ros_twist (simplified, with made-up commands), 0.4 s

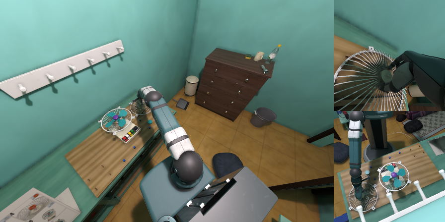R 811 -75 860, 0 0 -100, 99 -12 0, 33, tips 15 13 124, 15 80 126, 6 43 74. Base. Camera 5 131 1666, 54 -35 -77, -54 -84 0

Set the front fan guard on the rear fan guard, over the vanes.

twist: {linear: {x: -0.002, y: -0.002, z: -0.001}, angular: {x: 0.00, y: 0.00, z: -0.01}}
gripper: {position: 0.022}
thumb: {thumb_x: 0.000, thumb_y: 0.012, thumb_z: 0.000}
index: {index_x: 0.000, index_y: -0.019, index_z: 0.000}
middle: {middle_x: 0.000, middle_y: 0.000, middle_z: 0.000}
cmd_vel: {linear: {x: 0.000, y: 0.000}, angular: {z: 0.000}}
